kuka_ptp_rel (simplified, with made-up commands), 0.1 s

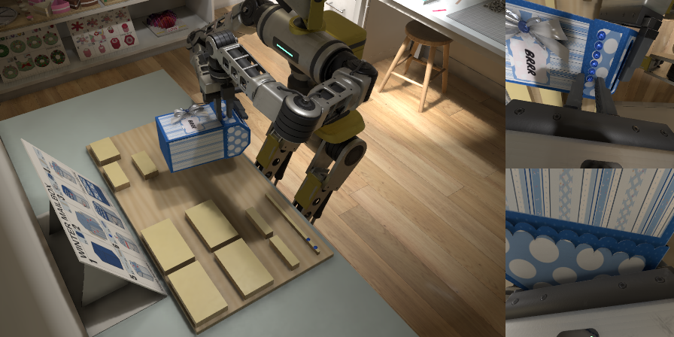R joints 27 50 -67 129 -45 9 -25, 295 32 140, 19 98 1, 38 -7 -92, 105. L joints 102 23 -82 113 -75 98 -9, 338 38 227, 0 1 -100, -98 18 0, 19. Torso joints 379. Base. Camera 854 924 1018, -41 -59 -70, -83 56 2

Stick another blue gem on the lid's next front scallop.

R: GRIP(70.0)
L: PTP_REL {A1 0.19, A2 -0.03, A3 0.18, A4 -0.13, A5 0.24, A6 0.18, A7 -0.03}
